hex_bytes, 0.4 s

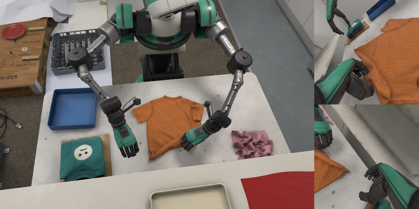R -96 965 396, 0 100 -1, 51 -1 -86, 45, tips 15 17 125, 21 77 126, 4 77 125, -13 78 122, -28 80 110. L 182 1068 463, 1 100 0, 96 0 28, 46, tips 15 -16 125, 21 -77 125, 4 -77 125, -13 -78 122, -28 -79 110. Base. Camera 1093, 1 85 53, 100 -2 0

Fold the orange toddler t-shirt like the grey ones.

80080080080080080085C8008008008008008008008008008008008008008008007FF7FF8367FF80282685D800800800800800800800800800800800800800800800800800800
